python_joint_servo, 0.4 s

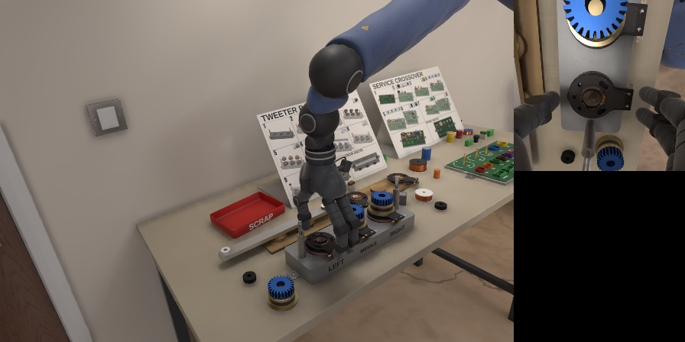R joints 119 9 -114 103 -65 23 13, 697 102 939, 0 0 -100, -98 18 0, 99, tips 0 -62 176, 15 60 178, -15 60 178. Torso joints 581. Base. Camera 296 594 1382, 71 -58 -40, -66 -74 -11
arm.servo_j([2.074, 0.157, -1.996, 1.795, -1.128, 0.409, 0.231])
arm.gripper.move(0.099)
arm.move_thumb(0.000, -0.062, 0.176)
arm.move_index(0.015, 0.060, 0.178)
arm.move_middle(-0.015, 0.060, 0.178)
torso.move(0.581)
base.move(0.000, 0.000, 0.000)

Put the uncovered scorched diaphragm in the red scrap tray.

arm.servo_j([2.062, 0.154, -2.003, 1.797, -1.123, 0.395, 0.233])
arm.gripper.move(0.100)
arm.move_middle(-0.015, 0.061, 0.178)
torso.move(0.580)
